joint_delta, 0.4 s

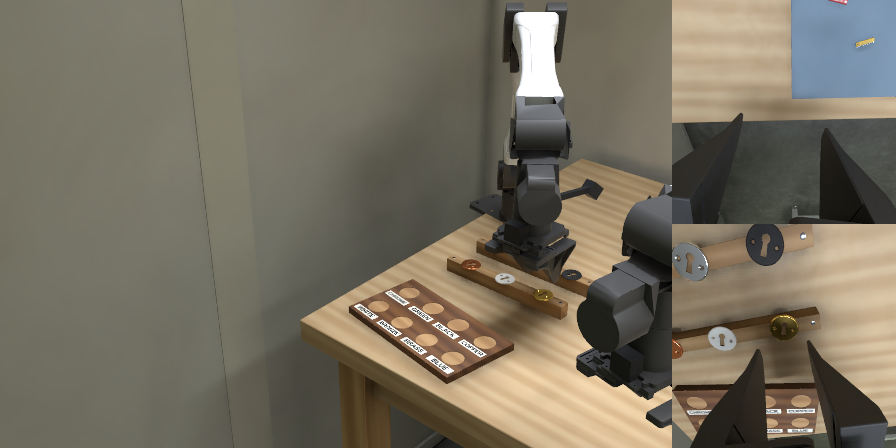R joints 49 15 99 65 92 37, 245 -56 70, 3 -1 -100, -19 98 -1, 43. L joints 1 26 75 80 89 -2, 397 297 113, -2 -1 -100, 4 100 -1, 75. Camera 1181 820 832, -48 -74 -47, -83 56 -4

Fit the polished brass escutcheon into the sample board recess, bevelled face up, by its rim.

R501502513483500501501
